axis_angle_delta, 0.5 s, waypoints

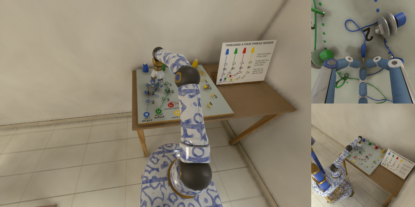R 649 58 796, -6 3 -100, 81 58 -3, 13, tips 0 -14 132, 13 8 133, -12 7 133. Base. Head -6 51. Camera 15 142 1385, 62 -7 -78, -11 -99 0

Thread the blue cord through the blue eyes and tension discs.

position: 0.0 0.0 -1.5; gripper: 1.3; thumb: 0.0 0.0 0.0; index: 0.0 0.0 0.1; middle: 0.0 0.0 0.1
base: 0.0 0.0 0.0
head: 0.1 0.0
